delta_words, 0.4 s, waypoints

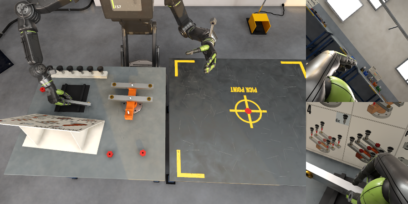R -508 905 468, 51 86 5, -6 9 -99, 4, tips 18 32 125, 17 57 126, 6 44 64, -10 41 57, -22 40 52. L 178 624 525, -81 -13 -57, -59 17 79, 96, tips 15 12 123, 21 -106 124, 4 -106 125, -13 -107 122, -28 -104 102. Base. Camera 965, -2 89 45, 100 3 0

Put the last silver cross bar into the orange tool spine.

R left 4 up 2 away 28 tipaway 16 tipright 1 close 4t501521492i503481492m500500499r499502499l500500500 L right 0 B500500500
